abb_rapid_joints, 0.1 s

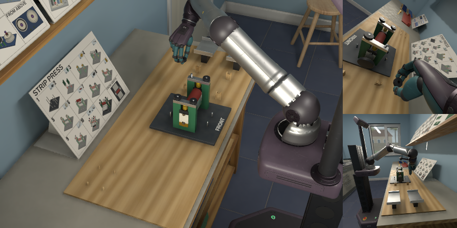R joints 19 63 -49 52 -109 -106 48, 563 -270 158, 1 1 -100, 22 97 1, 20, tips 15 30 124, 23 66 125, 6 64 125, -10 43 56, -22 42 51. Torso joints 654. Base. Camera 15 1202 1237, 28 -70 -66, -93 -38 0
MoveAbsJ [18.8,63.2,-49.2,51.5,-108.6,-105.6,48.4], vmax, fine, tool0;
g_MoveTo 19.7;
Set_thumb [15.1,29.9,123.9];
Set_index [23.3,65.8,125.1];
Set_middle [5.6,63.5,124.8];
Set_ring [-9.8,43.3,55.6];
Set_little [-22.0,41.6,50.8];
Set_torso [653.8];
Set_base [0.0,0.0,0.0];

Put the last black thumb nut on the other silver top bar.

MoveAbsJ [16.6,59.8,-44.6,52.9,-120.1,-110.2,37.1], vmax, fine, tool0;
g_MoveTo 5.1;
Set_thumb [16.0,40.4,121.0];
Set_index [22.6,60.6,124.1];
Set_middle [5.5,58.7,123.0];
Set_ring [-9.9,43.6,55.5];
Set_little [-21.3,40.8,51.5];
Set_base [0.0,0.1,0.0];
